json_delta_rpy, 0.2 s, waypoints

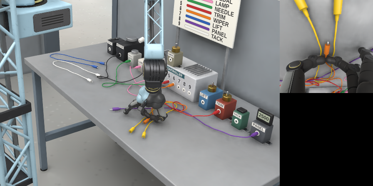R 507 -199 10, 23 21 -95, -22 96 16, 0, tips 0 -13 158, 30 105 171, 0 7 162, -30 105 171. Camera -595 -1159 866, 65 61 -45, 70 -72 4

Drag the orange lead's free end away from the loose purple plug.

{"arm": {"thumb": {"thumb_x": 0.0, "thumb_y": -3.5, "thumb_z": -0.5}, "index": {"index_x": 0.0, "index_y": 9.9, "index_z": -6.0}, "middle": {"middle_x": 0.0, "middle_y": 3.5, "middle_z": -2.5}, "ring": {"ring_x": 0.0, "ring_y": 9.5, "ring_z": -6.5}}}
